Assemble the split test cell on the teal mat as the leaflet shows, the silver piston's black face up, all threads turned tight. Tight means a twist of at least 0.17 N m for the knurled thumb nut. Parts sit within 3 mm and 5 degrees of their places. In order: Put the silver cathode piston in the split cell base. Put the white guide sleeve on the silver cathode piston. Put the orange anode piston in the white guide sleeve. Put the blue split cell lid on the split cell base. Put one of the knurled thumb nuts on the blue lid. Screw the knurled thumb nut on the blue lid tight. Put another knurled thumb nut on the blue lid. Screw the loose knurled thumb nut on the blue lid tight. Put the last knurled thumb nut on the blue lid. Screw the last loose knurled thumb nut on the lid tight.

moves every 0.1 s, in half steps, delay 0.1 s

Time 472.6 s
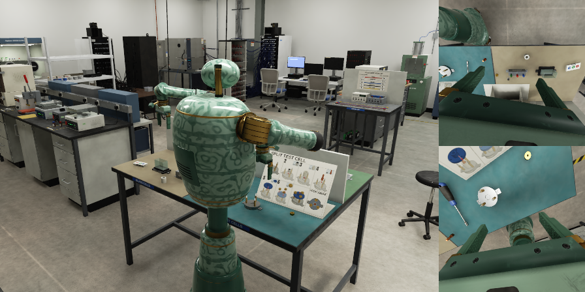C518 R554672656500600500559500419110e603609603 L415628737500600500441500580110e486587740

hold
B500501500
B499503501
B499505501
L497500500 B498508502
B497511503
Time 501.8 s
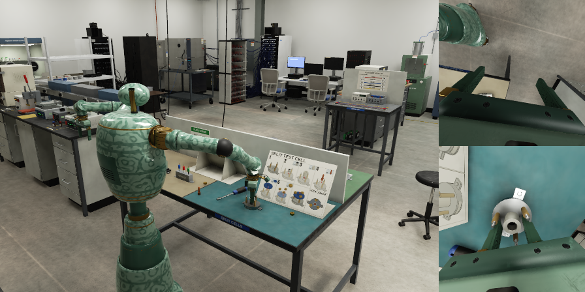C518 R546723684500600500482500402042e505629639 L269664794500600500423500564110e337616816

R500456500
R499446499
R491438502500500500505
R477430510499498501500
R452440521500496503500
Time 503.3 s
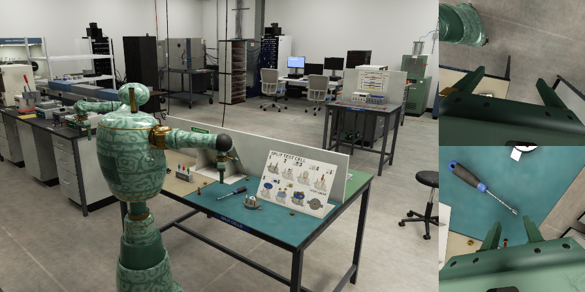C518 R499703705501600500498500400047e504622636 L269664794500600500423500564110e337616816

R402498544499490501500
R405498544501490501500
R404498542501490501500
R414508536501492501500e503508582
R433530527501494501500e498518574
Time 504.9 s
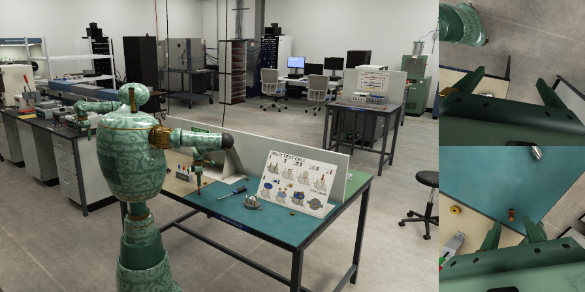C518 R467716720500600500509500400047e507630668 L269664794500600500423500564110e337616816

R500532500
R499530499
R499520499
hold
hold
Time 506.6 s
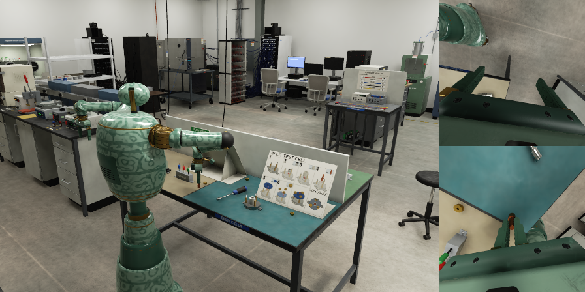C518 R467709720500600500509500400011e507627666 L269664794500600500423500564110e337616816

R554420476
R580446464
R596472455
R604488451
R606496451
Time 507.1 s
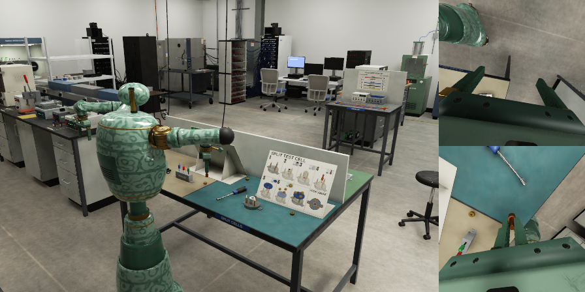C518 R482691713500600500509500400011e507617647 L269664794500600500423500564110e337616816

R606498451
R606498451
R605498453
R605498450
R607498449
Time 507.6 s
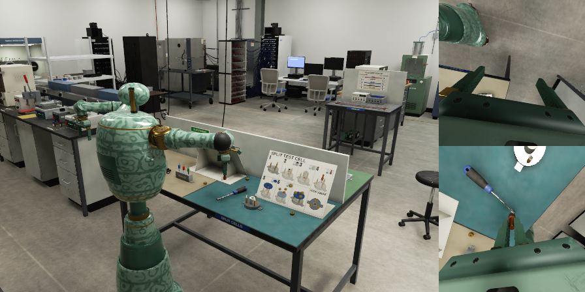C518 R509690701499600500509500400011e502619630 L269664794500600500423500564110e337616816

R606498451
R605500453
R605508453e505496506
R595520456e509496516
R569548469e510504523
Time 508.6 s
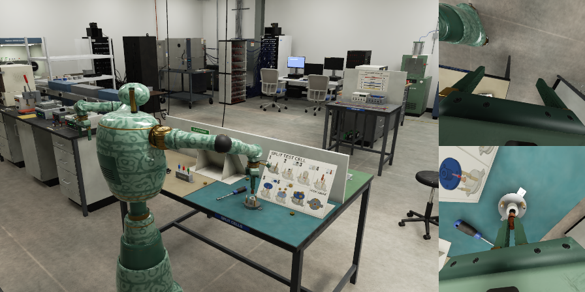C518 R546705684500600500509500400011e503622633 L269664794500600500423500564110e337616816

hold
hold
R500506500
R500514500
R499516499
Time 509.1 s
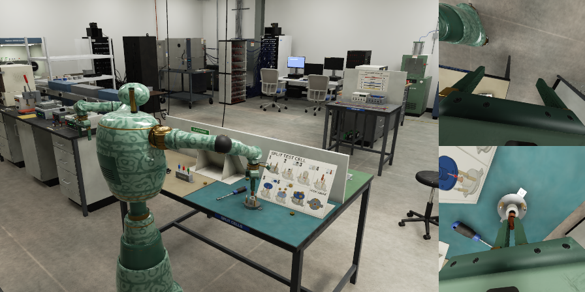C518 R546707684500600500509500400011e503623633 L269664794500600500423500564110e337616816

R500514497
R500512500
R500512500
R500514500
R500516500
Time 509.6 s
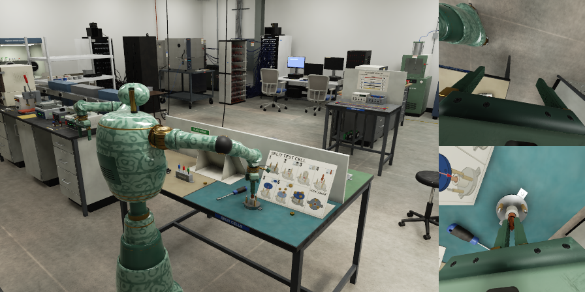C518 R546711684500600500509500400011e504624634 L269664794500600500423500564110e337616816

R499518499
R499518499
hold
R500504500
hold
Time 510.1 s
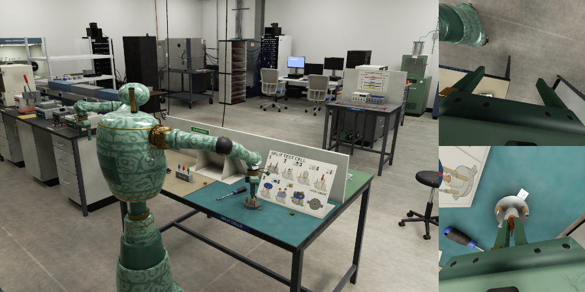C518 R546715684500600500509500400011e504625636 L269664794500600500423500564110e337616816

hold
hold
R500498500500500500510
R500498500500500500509
hold
hold
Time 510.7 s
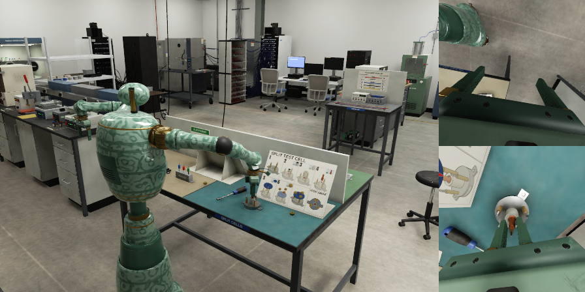C518 R546715684500600500509500400020e504625636 L269664794500600500423500564110e337616816

R499490499
R499474499
R499456501
R499444499500502500500
R490448495500508500500
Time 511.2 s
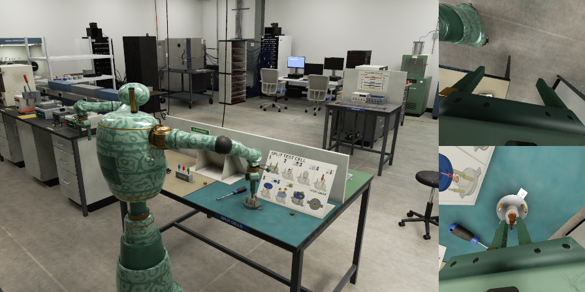C518 R546709684500600500509500400020e503624634 L269664794500600500423500564110e337616816

R481464490500520500500
R470476487500530500500
R466484485499534501500
R466486485499534501500
R467488484500536500500
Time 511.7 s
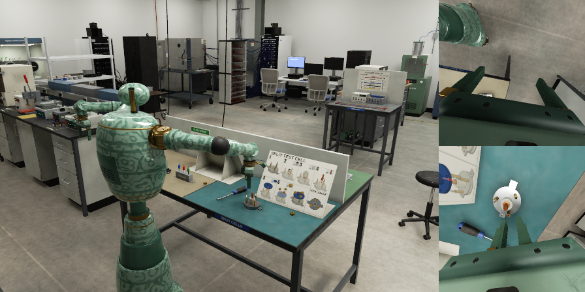C518 R539701681500600500487500401020e500622626 L269664793500600500423500564110e337616816

R466488485500536500500
R464488484500534500500
R464488484500534500500
R466488482500536500500
R467488484500534500500
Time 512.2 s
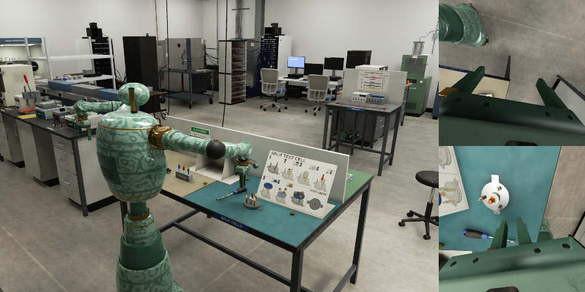C518 R530698677501600500456500410020e495624617 L269664794500600500423500564110e337616816

R466488485500534503500
R466488485500534503500
R466488485500536500500
R464488484500536500500
R464488484500534500500
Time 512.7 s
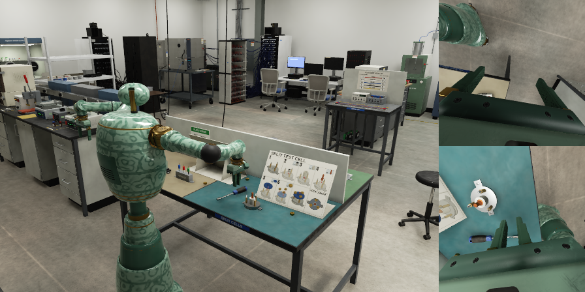C518 R522695673501600500430500429020e490626610 L269664794500600500423500564110e337616816

R464488484500534500500e475514474
R466488485500534500500e475516474
R466488485500534500500e477516480
R467490484499534501500
R468490485499532501500
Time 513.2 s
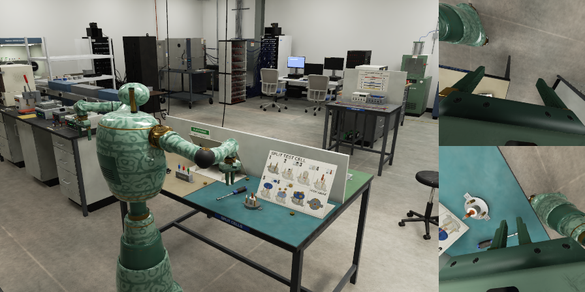C518 R512692669501600500411501454020e483629603 L269664794500600500423500564110e337616816

R472490487500528500500
R478492490500522500500
R485494492500516500500
R492496497500508503500
R496498498
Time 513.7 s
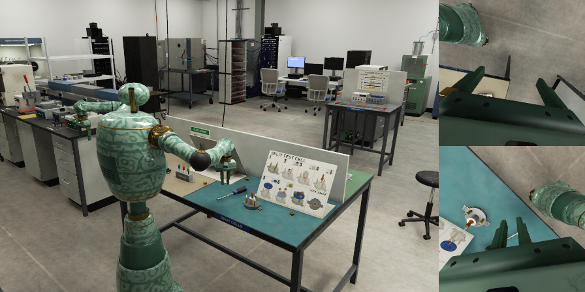C518 R507690666501600500403501474020e479631599 L269664794500600500423500564110e337616816

R500500500500500500500
hold
hold
hold
B500498500
B499495500
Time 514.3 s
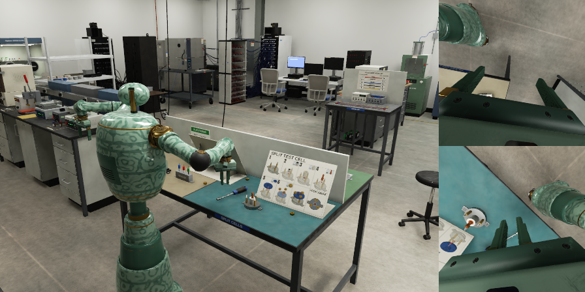C518 R506690666500600500403500474020e478631599 L269664794500600500423500564110e337616816

B498492500
R500500497 B498489501
B498486501
B498484501
B497482500
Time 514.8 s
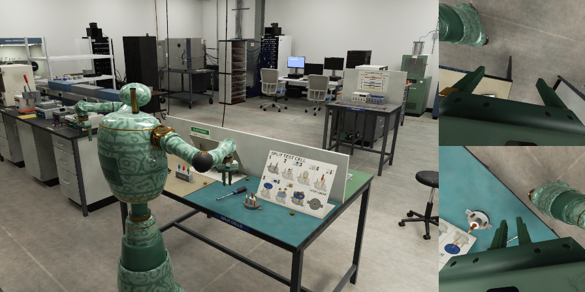C518 R510689662500600500403500474020e482631596 L272664789500600500423500564110e340616812

B496479501
B496476501
B496473501
B495471501
B495469501
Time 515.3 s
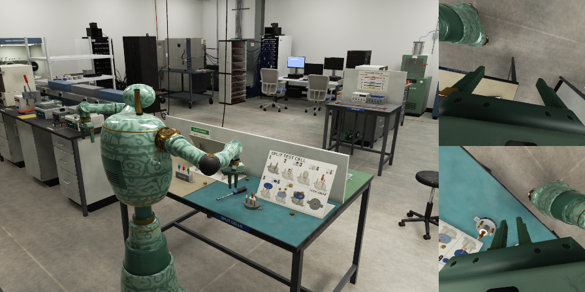C518 R518690653500600500404500474020e489631587 L280664779500600500423500564110e347616803

B495466501
B494464502
B494462502
B494461502
B493458501
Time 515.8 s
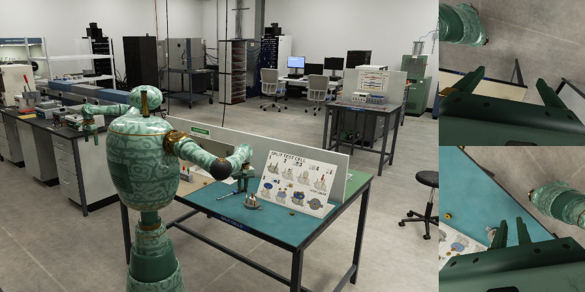C518 R530689639500600500404500473020e502631574 L292664765500600500423500564110e358616789

B493457501
B493455502
B493454502
B492453502
B492451502
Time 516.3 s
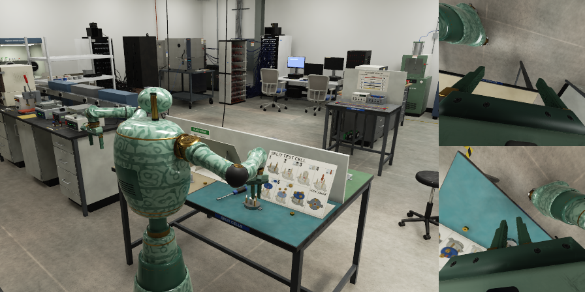C518 R546690623500600500404500473020e518631557 L307664747500600500422500563110e373616772

B492450502
B492449502
B491448502
B491448502
B491447502
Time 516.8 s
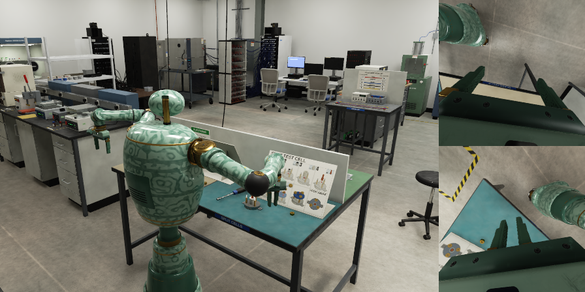C518 R564690603500600500404500472020e536631538 L324664726500600500422500562110e389616751

B492446502
B492446502
B491447502
B491446502
B491447502
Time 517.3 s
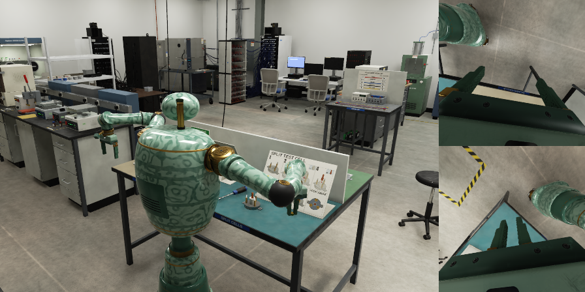C518 R584690583500600500404500471020e556631518 L342664704500600500421500562110e408616730

B491446502
B492447502
B492448502
B492449503
B492450503
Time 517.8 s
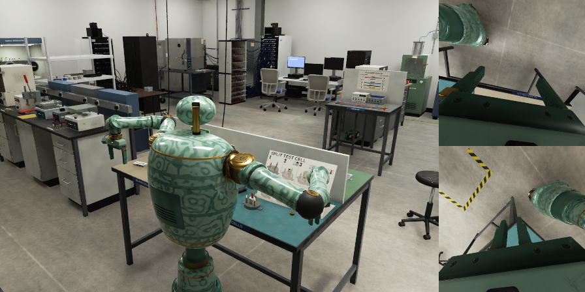C518 R603690564500600500404500470020e575631498 L360664682500600500421500561110e426616709

B492451502
B492451501
B492453502
B492453502
B493455502
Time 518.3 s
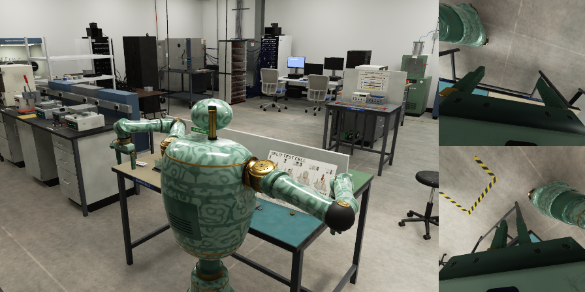C518 R620690546500600500405500470020e594631479 L377664662500600500420500561110e442616689

B493458501
B494460502
B494461502
B494462502
B494466501
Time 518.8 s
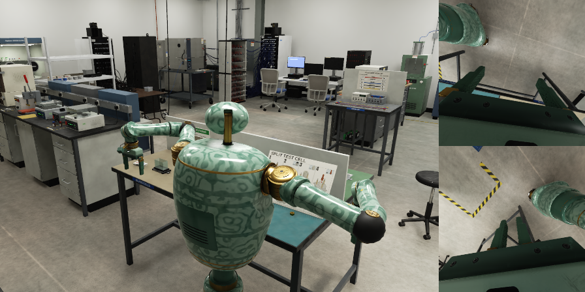C518 R635690531500600500405500469020e610631464 L391664646500600500420500560110e457616673

B495467501
B495470501
B495473501
B496475501
B496476501
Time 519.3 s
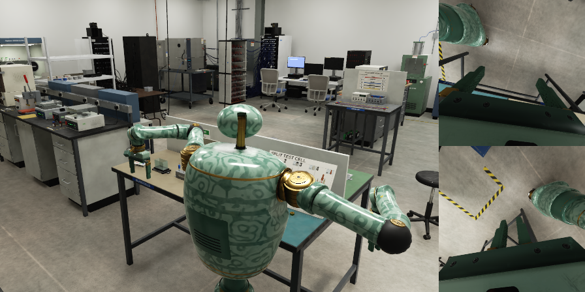C518 R647690519500600500405500469020e621631452 L402664633500600500420500560110e468616660

B497479501
B497482501
B498485500
B498488500
B498491500
